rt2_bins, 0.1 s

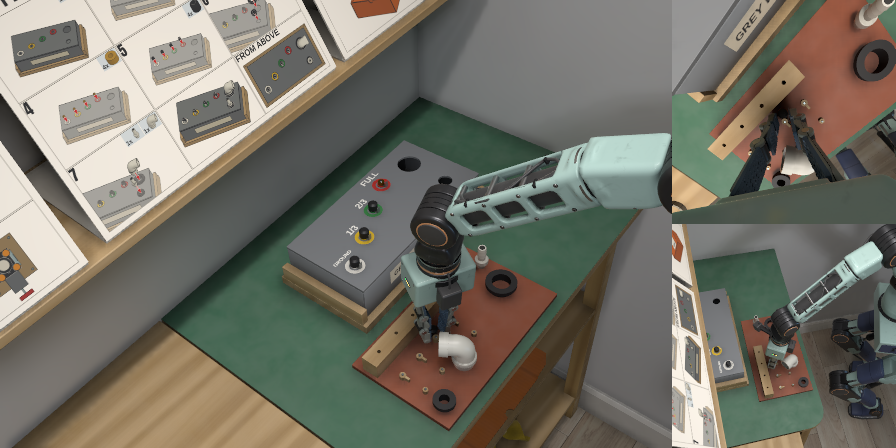R 469 276 838, 9 -2 -100, -18 -98 0, 21. Base. Camera -160 704 1871, 64 -28 -71, -49 -87 -10

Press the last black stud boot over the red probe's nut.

0 128 128 128 128 128 128 216 128 128 128
